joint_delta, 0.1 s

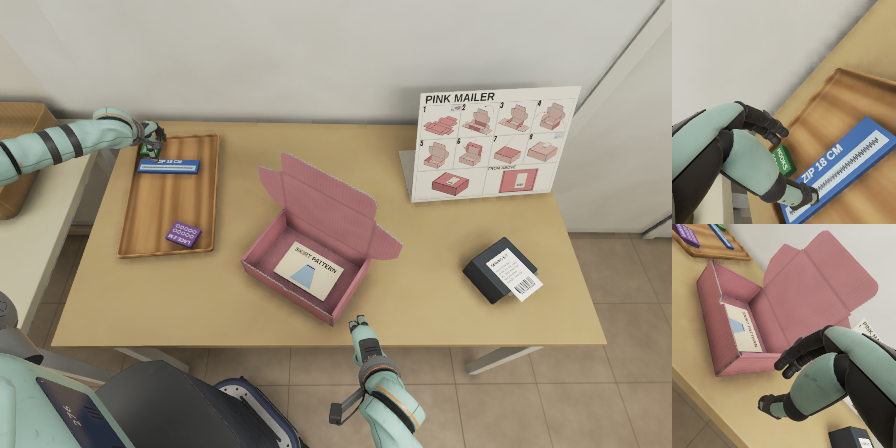R joints 32 55 -30 125 77 -68 26, 435 -135 163, 13 16 -98, 63 75 20, 30, tips 12 18 105, 18 61 105, 4 61 105. L joints 24 81 -34 79 68 -57 75, 477 611 88, 0 0 -100, -74 -67 0, 61, tips 12 -3 105, 18 -76 106, 3 -76 105. Torso joints 281. Base. Camera 273 -190 897, 39 31 -87, 67 -74 4

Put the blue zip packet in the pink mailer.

R500500500499500500500500t500500500i500500500m500500500 L501494499496494498507501t500500500i500500500m500500500 B500500500
